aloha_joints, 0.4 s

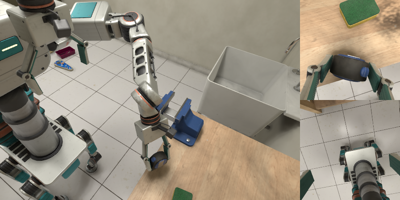R joints 135 1 -96 78 -85 117 -143, 416 54 381, 0 0 -100, 0 -100 0, 144. L joints 100 25 -107 80 -110 67 -167, 711 121 81, 36 -18 -91, -45 -89 0, 72. Torso joints 305. Camera 788 -155 702, -30 61 -73, 85 51 8
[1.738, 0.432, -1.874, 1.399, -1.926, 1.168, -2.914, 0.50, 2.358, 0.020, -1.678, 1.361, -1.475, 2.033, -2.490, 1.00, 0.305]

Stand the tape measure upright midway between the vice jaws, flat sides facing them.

[1.902, 0.529, -1.884, 1.459, -1.899, 1.332, -2.870, 0.43, 2.358, 0.019, -1.677, 1.363, -1.475, 2.033, -2.488, 1.00, 0.305]
